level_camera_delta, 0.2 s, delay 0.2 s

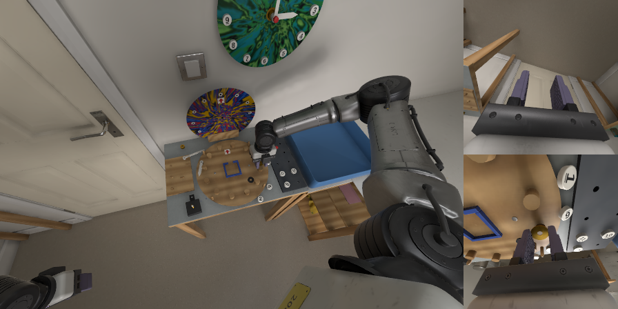R 126 649 341, 4 99 -16, 97 0 24, 27. L -418 571 -77, 0 100 1, -92 0 -40, 40. Base. Head -43 59. Camera 692, 0 86 51, 100 0 0

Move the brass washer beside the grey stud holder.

R595503525517500504498 L500500500 B500500500 E500500
